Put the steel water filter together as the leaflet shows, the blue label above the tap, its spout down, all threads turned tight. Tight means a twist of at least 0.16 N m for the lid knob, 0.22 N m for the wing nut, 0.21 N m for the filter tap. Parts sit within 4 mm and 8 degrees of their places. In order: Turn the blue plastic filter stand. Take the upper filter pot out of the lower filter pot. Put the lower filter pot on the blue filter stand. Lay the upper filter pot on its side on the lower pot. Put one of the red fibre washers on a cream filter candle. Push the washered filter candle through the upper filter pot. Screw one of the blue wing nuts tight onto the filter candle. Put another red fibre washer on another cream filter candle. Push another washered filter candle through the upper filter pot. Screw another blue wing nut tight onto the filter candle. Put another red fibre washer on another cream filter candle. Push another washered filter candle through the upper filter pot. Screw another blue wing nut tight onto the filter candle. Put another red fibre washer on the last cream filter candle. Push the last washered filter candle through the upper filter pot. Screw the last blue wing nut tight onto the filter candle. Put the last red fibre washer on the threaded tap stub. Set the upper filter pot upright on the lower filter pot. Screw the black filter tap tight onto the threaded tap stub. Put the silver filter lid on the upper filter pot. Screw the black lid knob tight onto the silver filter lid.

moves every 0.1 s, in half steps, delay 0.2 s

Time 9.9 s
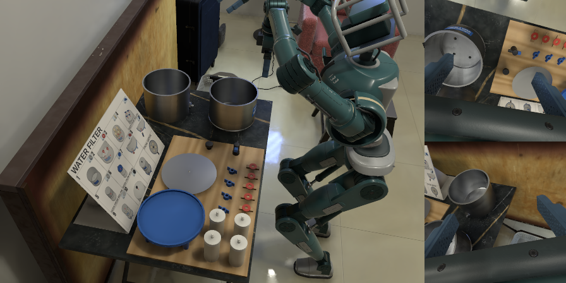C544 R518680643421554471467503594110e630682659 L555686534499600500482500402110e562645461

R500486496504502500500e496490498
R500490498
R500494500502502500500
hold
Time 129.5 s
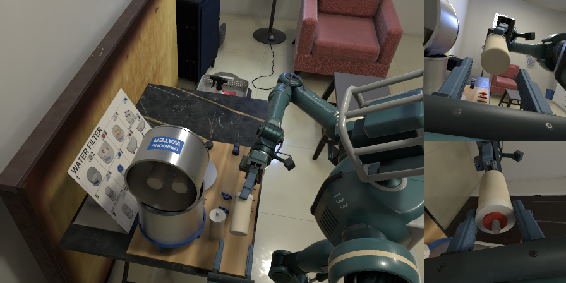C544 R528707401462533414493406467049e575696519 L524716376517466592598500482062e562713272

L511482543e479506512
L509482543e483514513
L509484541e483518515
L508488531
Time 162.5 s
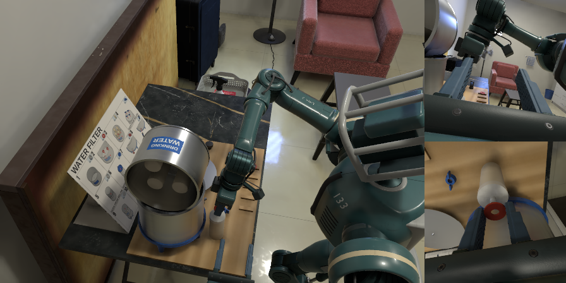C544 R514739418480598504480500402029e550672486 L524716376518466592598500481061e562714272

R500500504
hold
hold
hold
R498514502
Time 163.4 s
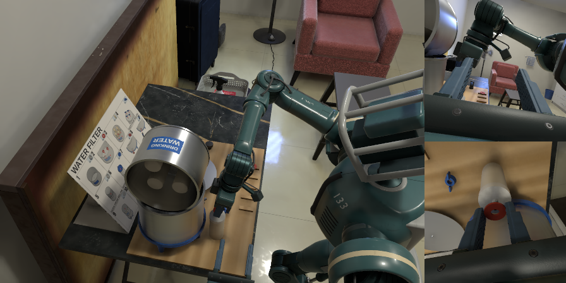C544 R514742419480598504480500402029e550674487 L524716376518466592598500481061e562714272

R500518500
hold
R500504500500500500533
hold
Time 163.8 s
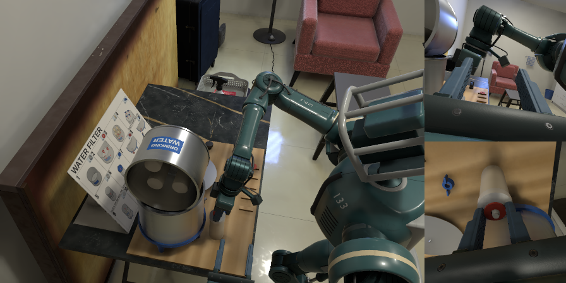C544 R513746419480598504480500402029e549675486 L524716376518466592598500481061e562714272

hold
hold
hold
hold
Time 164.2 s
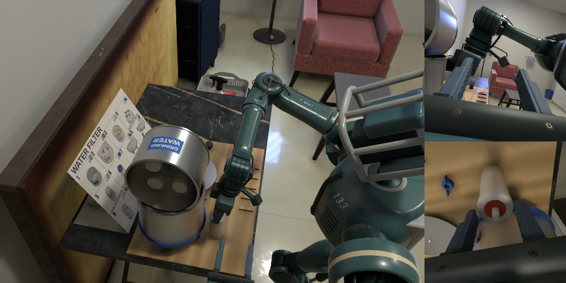C544 R513746419480598504480500402055e549676486 L524716376518466592598500481061e562714272

hold
hold
R498522500
R498540502500500500460
R498532502500500500460
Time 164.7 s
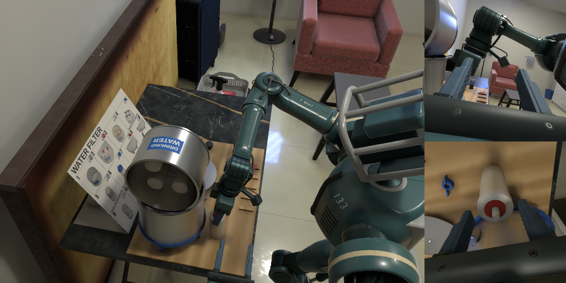C544 R513747419479598504480500402062e549676486 L524716376518466592598500481061e562714272

R498510500500500500460
R500502500500500500460
R500502500500500500490
R500502500500500500490
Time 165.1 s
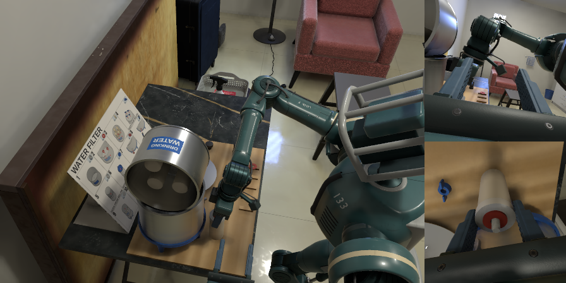C544 R513752419480598504480500402049e548678486 L524716376518466592598500481061e562714272

R500502500500500500490
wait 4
R502472498496500500500
R502440496492500501500
R507418489477500506500
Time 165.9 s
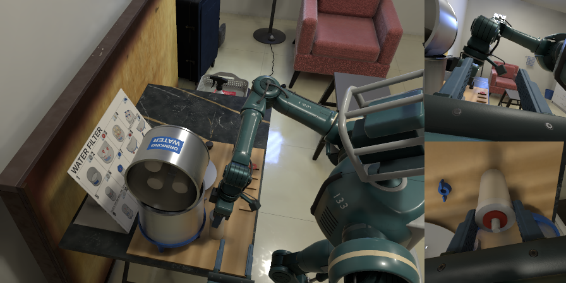C544 R513752419480598504480500402049e548678486 L524716376518466592598500481061e562714272

R516414479465500507500
R518418475457500509500
R518424473455500508500e542500557
R518434473455500510500
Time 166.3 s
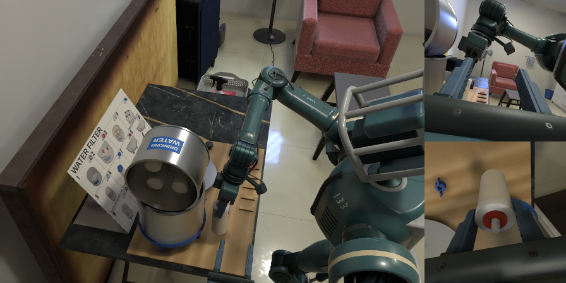C544 R515735416476596486481481404049e553675493 L524716376518466592598500481061e562714272

R520444474455500510500
R520454476453500508500
R518458475453500508500
R518462475455500510500
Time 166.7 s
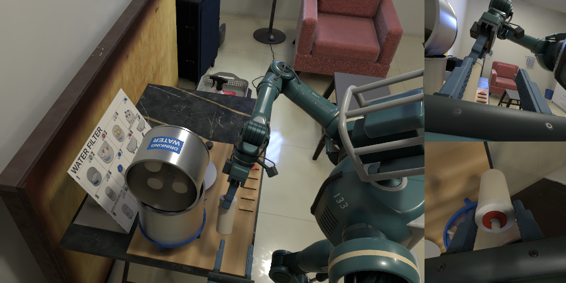C544 R520722411470584455483449416049e561677505 L524716376518466592598500481061e562713272

R520466476455500510500
R520466478453500508500
R520466479453498508500e534538529
R520468479455498510500e532536527
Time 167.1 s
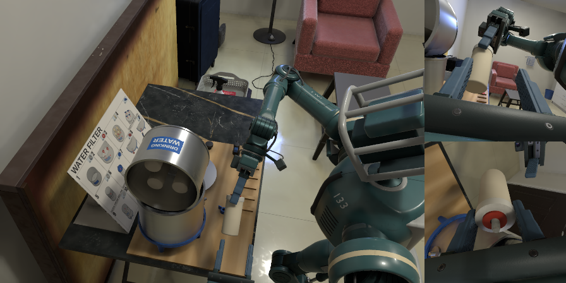C544 R524714406465562430487423438049e568685513 L524716376518466592598500481061e562713272

R520470479457500511500
R513480487471500506500
hold
hold
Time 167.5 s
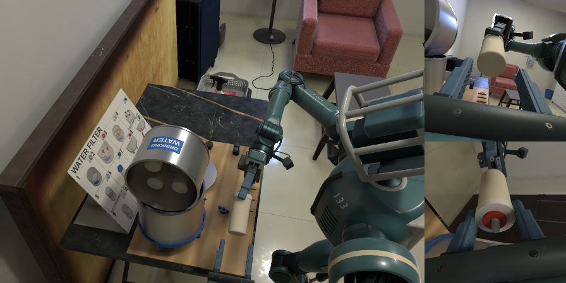C544 R528707401462535414492407465049e575693518 L524716376518466592598500481061e562713272

hold
L503492518498500500500
L507482537
L508480545
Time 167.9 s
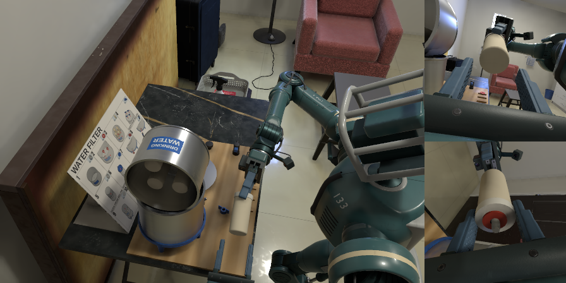C544 R528707401462534414493406467049e575694519 L524716376518466592598500481061e562713272

L508484545
L509484543
L509484539
L506492523
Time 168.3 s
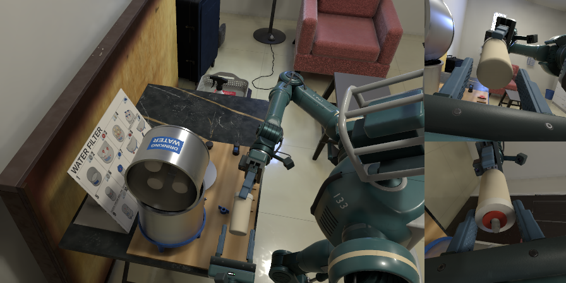C544 R528707401462534414492406467049e575694519 L525712386518466592598500481061e559717274

L503498508
L500500500
L500500500500500500460
L500500500498500500460
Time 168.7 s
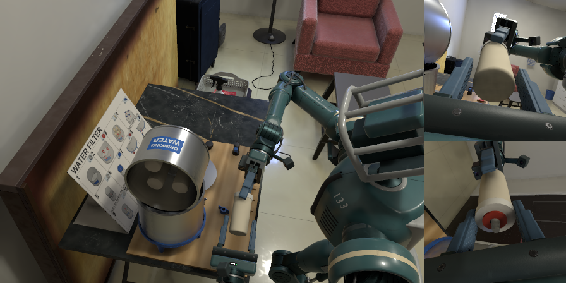C544 R528707401462534414493406467049e575694519 L526711390518466592598500481061e556719276

L500500500500500500460
L500500500500500500460
L500500500500500500490
L500500500500500500490
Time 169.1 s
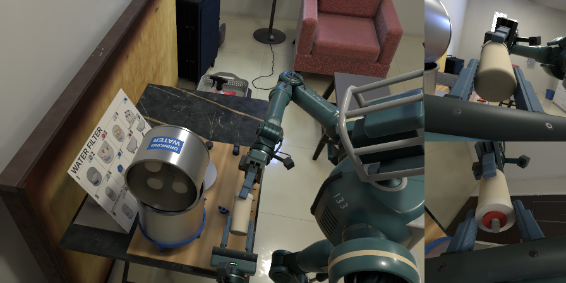C544 R528707401462534414493406466049e575694519 L526711390518467593598500481046e556719276

L500500500500500500490
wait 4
R500498500500500500513
hold
R500500500
hold
hold
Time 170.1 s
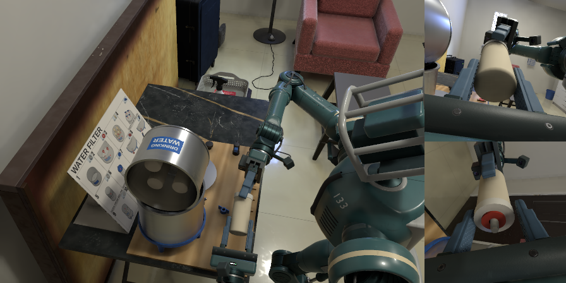C544 R528707401462534414493406467059e575694519 L526711390518467593598500481046e556719276

hold
R506492527 L496506478
R510492553504500498496 L490514455
R503522566523500494500 L478510448500500502500
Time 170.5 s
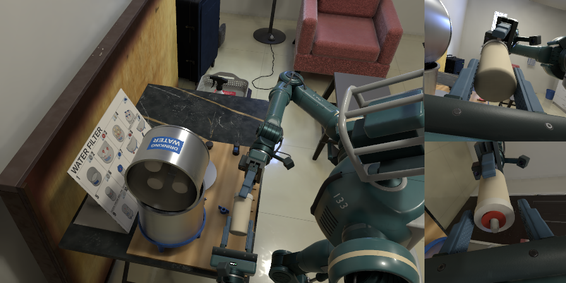C544 R528707402462534414492406467062e575694519 L526711389518467593598500481046e556719276

R495562568543496485492 L464498453500500504500
R487592565556496480500 L450478468500500506500
R483606561564494477495e467476483 L443462485500498506500
R481610561566494477500 L440454497498498506500
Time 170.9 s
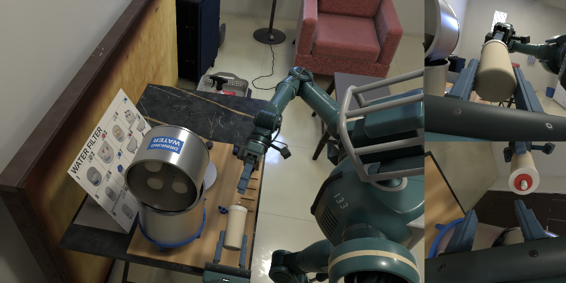C544 R528714416466553422487416448053e584693523 L520712379518468593598501481046e560715273

R481610563566494475495 L438452499497498508500e467492517
R483608565566494475500 L438452499497498508500
R483604565566494475495 L438452499499498508500
R483602565564492475500 L440452497500498506500
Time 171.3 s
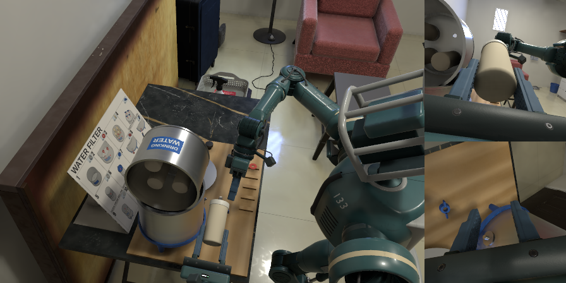C544 R524738429481587455479452415043e575689518 L508703378519471594598507482046e554714276

R485594561560492475500 L440450499498496506500
R491556537539496485500e455496456 L440452499497496508500
R497520514e483492483 L444454500499498508500
L464470499
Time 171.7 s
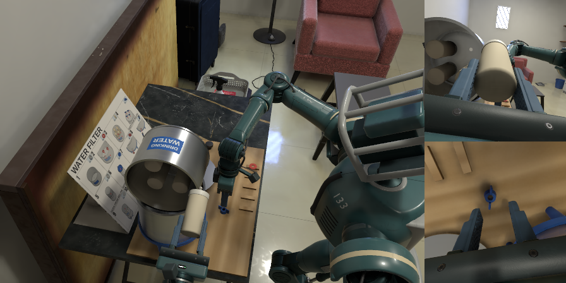C544 R521758442500600497481497402038e561688507 L495693377519474595598511483046e546713281

R500500500500500500500
hold
hold
hold
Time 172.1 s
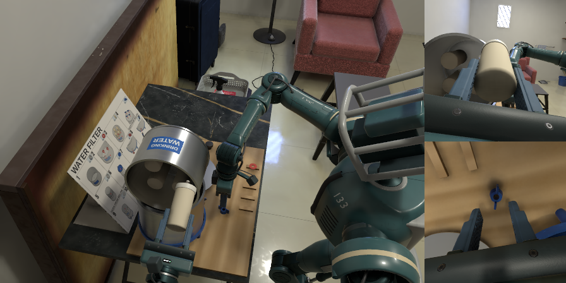C544 R520759442500600500481500402038e559687505 L488688377519475595598514484046e541711285

hold
R500500498
hold
R500500498
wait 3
R502528500 L473514510497498516500
R502554500 L448530522492496529500
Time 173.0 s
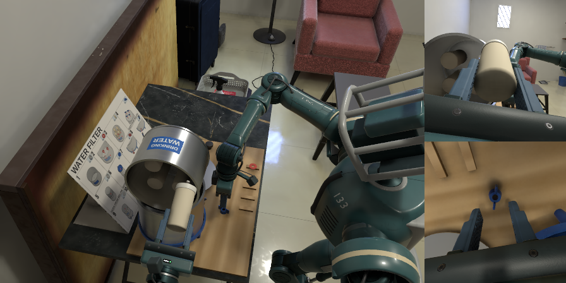C544 R520759442500600500481500402038e559687505 L488688377519475595598514484046e541711285

R502556500 L449530542486496529500
R500540500 L467516558482496523500
R502532500 L491502565483496517500
R502528500498500500462 L505494567483498509500
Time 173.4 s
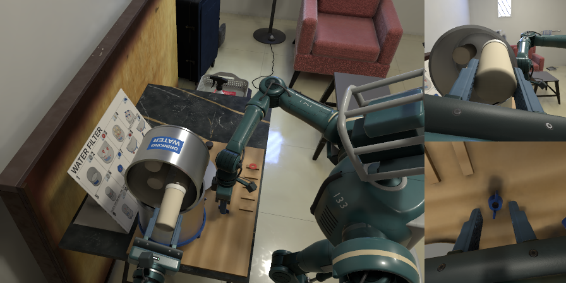C544 R520767442500600500481500402038e558692504 L480693381521484596595527484046e534712293

R500516500 L515494565486500503500
L517492564490500503500e482480521
L515496561e484486521
L513498559498500500500
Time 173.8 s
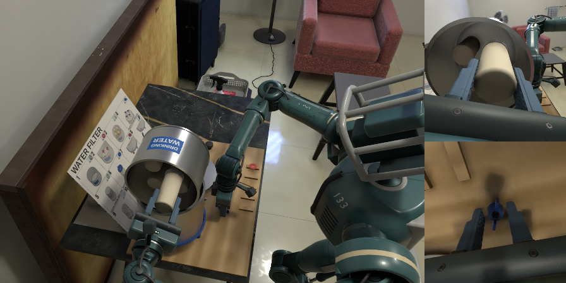C544 R521773442500600499481499402027e558695504 L480692395521498598593532481046e529708299

L513500559
L515502559
L516502557
L514502555
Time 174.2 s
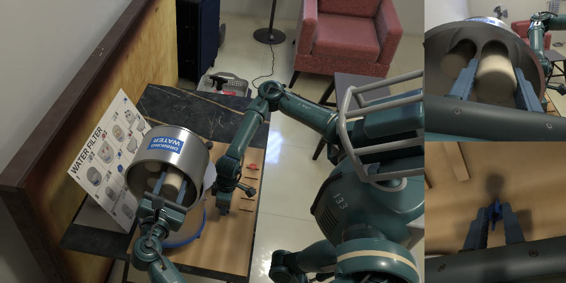C544 R521773442500600499481499402020e558695504 L483692408521501598592533480046e525706304

L507500535
hold
hold
hold
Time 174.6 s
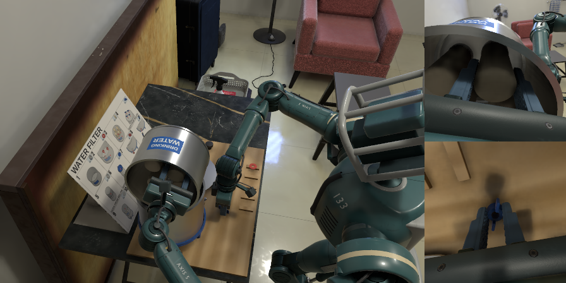C544 R521773442500600499481499402020e558695504 L485693419521501598592533480046e523707310

R500456502494506500500
R498412506482516497500
R493398511462532493500e556476553 L502498500
R491410517443546489500e577496564
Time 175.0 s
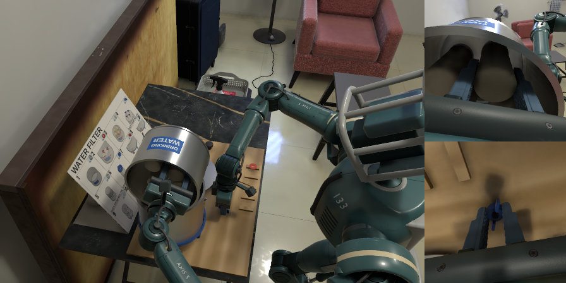C544 R521770442500600498479498402020e558694505 L485693419521501598593533480046e523707310

R488412521433554483500e583510563
R488412521430554474500
R486410521430550466500
R486410525431544462500
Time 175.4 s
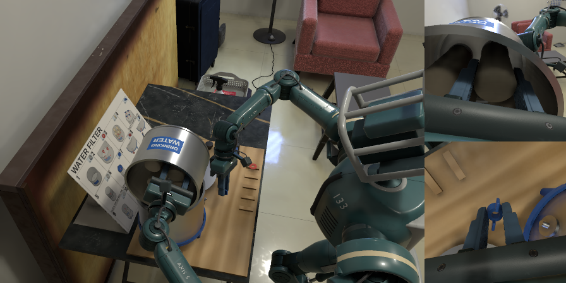C544 R519749445502592462450468420020e573692517 L485693419521501598592533480046e523707310

R488406527429540456500
R488406527430534450500
R488406529430526446500e514516505
R486406529430522444500
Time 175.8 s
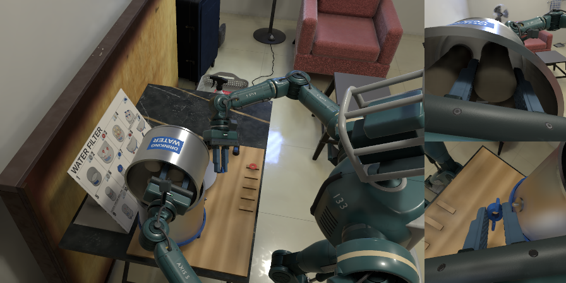C544 R516730450504561421418457463020e583697523 L485692419521501598592533480046e523707310

R478414522432520444500
R467428511434522449500
R452448494438528453500
R441466483443532457500
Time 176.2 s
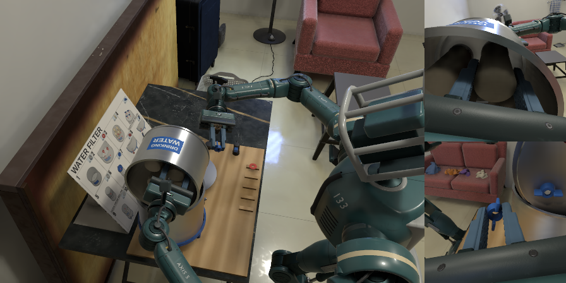C544 R512710456502515401401484495020e585701524 L485692419521501598592533480046e523707310

R434476477447536460500
R436482477453536464500
R459492483470524476500e500520496
Re502502500
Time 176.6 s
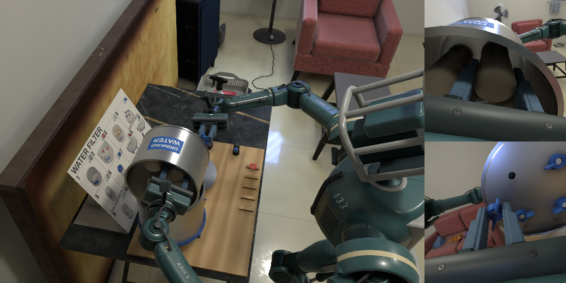C544 R500701454478476405403519517020e585708523 L485693419521501598592533480046e523707310

hold
hold
hold
hold
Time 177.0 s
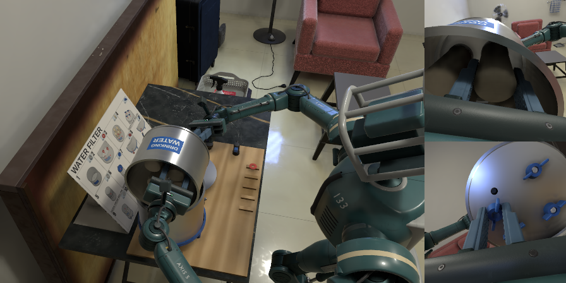C544 R495700452465467412408532524020e586710523 L485693419521501598592533480046e523707310

R496494502510494497500 L500500502
R494488504522488496500 L500502504
R492486505529486494500 L501502508
R494488506529486494500 L503500512
R494486506527486494500 L503500514
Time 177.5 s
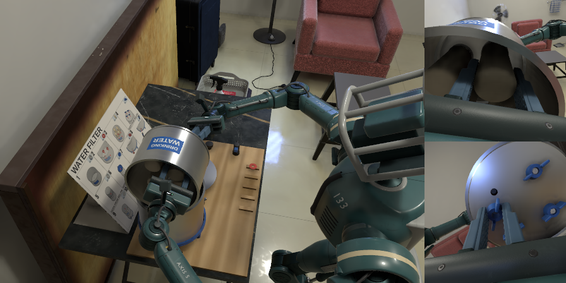C544 R495699452469474408408531523020e584707523 L485693420521501598592533480046e523707310

R494486506525488494500 L503500514
R496492504516492495500 L503500514
L505498514
hold
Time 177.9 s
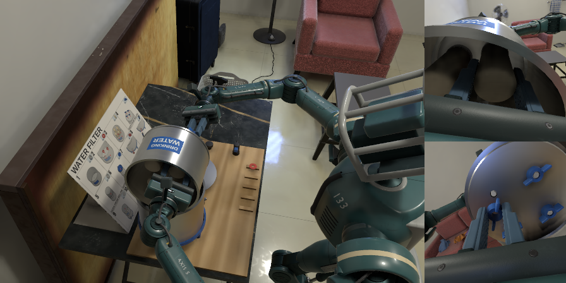C544 R493696454478494403407531520020e579699521 L486693422521501598592533480046e522707312

hold
hold
hold
L500500500
R497496492
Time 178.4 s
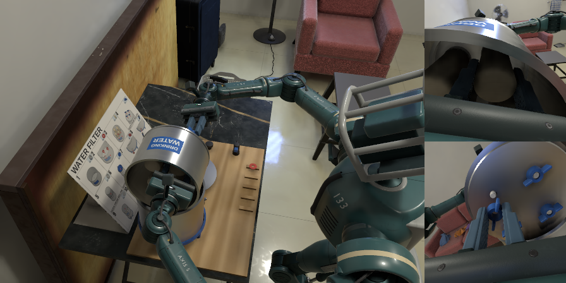C544 R493695454479497402407531519020e578698521 L486693424521501598592533480046e521707313

R492490475502500500500
R491486463
R491488465502502500500
R492492473
R496496480
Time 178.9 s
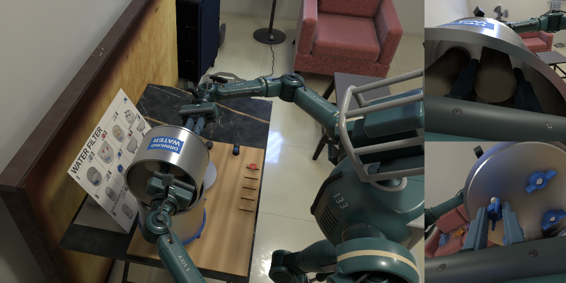C544 R492694449479498402407531519020e576697520 L486693424521501598592533480046e521707313

R497498486499500492500
R498496494494498477500e496486498 Le500500500
R498498498491498467500
R498502498491498463500
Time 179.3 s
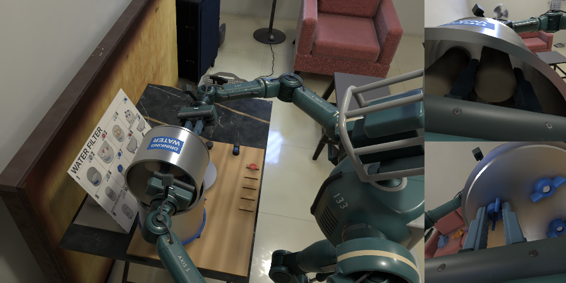C544 R491693445478499402408533520020e575696519 L486693424520500598593533480046e521707313

R500504498491498463500
R504500496491498463500
R506498500491498461500
R505498510493498461500 L502498504
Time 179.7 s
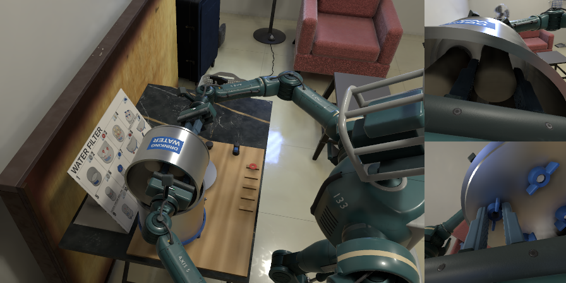C544 R490693445479498402419556517020e574694518 L486693424520501598593532481046e522707313

R503500512494498471500
R501500510495500486500
hold
hold
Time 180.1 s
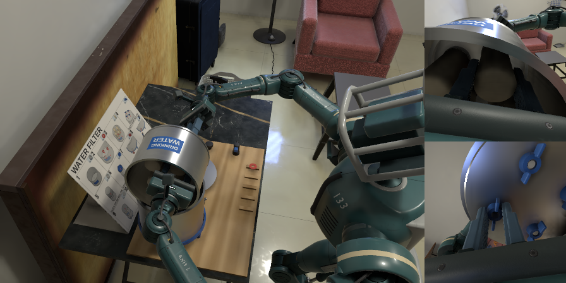C544 R491693446479499402435575513020e575692519 L486693425521500598592532480046e521707314

R500500506494500473500
R498500504488498447500
R498500500485498435500e494478496
R498500498487498439520
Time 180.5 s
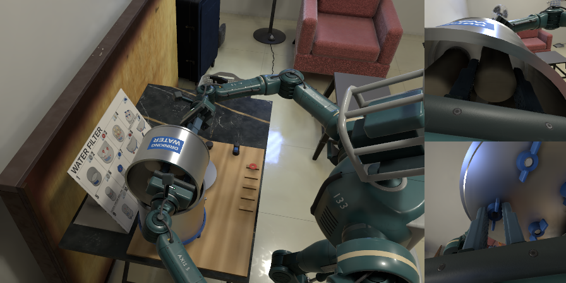C544 R491693446479498402442581511020e575692519 L486693425521501598592532480046e521707314

R500498498491498461500
hold
R500500500500500498500
hold
